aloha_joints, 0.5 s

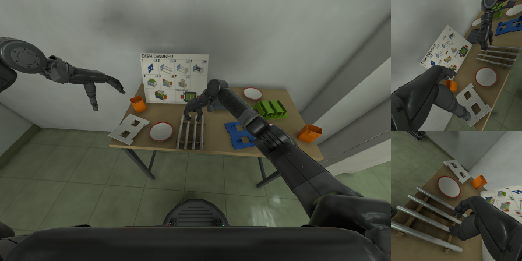R joints 59 8 -49 59 71 -73 -48, 556 13 93, -1 -1 -100, 15 99 -1, 28, tips 15 26 124, 23 68 126, 6 68 126, -10 40 66, -22 39 60. L joints 99 74 -88 102 98 -61 -7, 480 337 291, 0 -1 -100, -83 56 -1, 96, tips 15 12 123, 21 -106 124, 4 -106 125, -13 -107 122, -28 -104 102. Torso joints 306. Base. Head 0 52. Camera 83 3 628, 59 0 -81, 0 -100 0
[1.731, 1.292, -1.535, 1.781, 1.717, -1.071, -0.118, 1.00, 0.015, 0.012, 0.123, 0.021, -0.106, 0.124, 0.004, -0.106, 0.125, -0.013, -0.107, 0.122, -0.028, -0.104, 0.102, 1.029, 0.146, -0.863, 1.035, 1.240, -1.274, -0.840, 0.29, 0.015, 0.026, 0.124, 0.023, 0.068, 0.126, 0.006, 0.068, 0.126, -0.010, 0.040, 0.066, -0.022, 0.039, 0.060, 0.306, 0.000, 0.000, 0.000, 0.001, 0.906]

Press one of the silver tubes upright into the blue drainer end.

[1.726, 1.293, -1.531, 1.766, 1.730, -1.077, -0.153, 1.00, 0.015, 0.012, 0.123, 0.021, -0.106, 0.124, 0.004, -0.106, 0.125, -0.013, -0.107, 0.122, -0.028, -0.104, 0.102, 1.070, 0.011, -0.873, 0.803, 1.258, -1.238, -1.005, 0.29, 0.015, 0.026, 0.125, 0.023, 0.068, 0.126, 0.006, 0.069, 0.125, -0.010, 0.040, 0.066, -0.021, 0.039, 0.060, 0.306, 0.000, 0.000, 0.000, -0.001, 0.904]
